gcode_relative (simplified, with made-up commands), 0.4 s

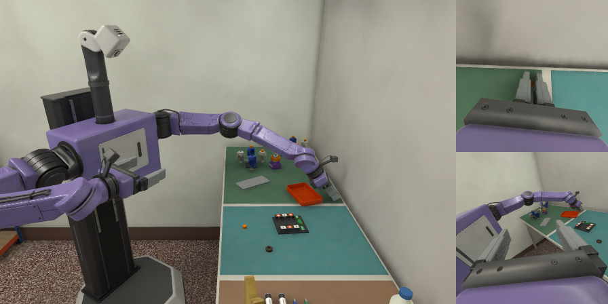R 363 -120 307, -3 100 -7, 99 2 -12, 94. L 758 491 20, 60 25 -76, 39 -92 0, 13. Camera 948 -638 667, -49 78 -39, 85 52 -1

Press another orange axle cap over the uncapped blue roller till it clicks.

T2 G91 G1 X-10.3 Y1.2 Z34.3 A0.0 B0.0 C1.0 S0.2
